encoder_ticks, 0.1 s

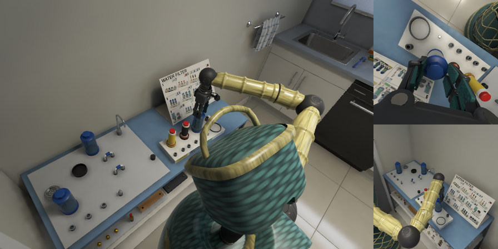R joints 107 63 79 113 99 90 -160, 667 -332 188, 0 0 -100, -49 87 0, 49. Torso joints 553. Camera -1 203 986, 56 -39 -73, -46 -88 11
3264,2770,2941,3336,3169,3077,224,49,553

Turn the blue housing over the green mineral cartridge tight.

3264,2771,2941,3337,3169,3077,225,22,553
